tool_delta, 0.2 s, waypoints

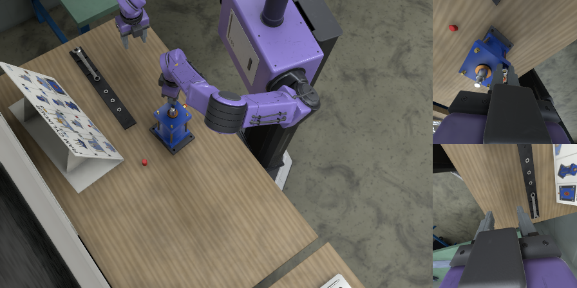R -145 1425 1001, 0 100 0, -89 0 -45, 52. L -11 1511 839, 0 100 0, 31 0 95, 12. Base. Camera 1688, 8 91 41, 100 -9 0

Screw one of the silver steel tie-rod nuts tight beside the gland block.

R501500500500500500500 L499499501500500571488 B500500500
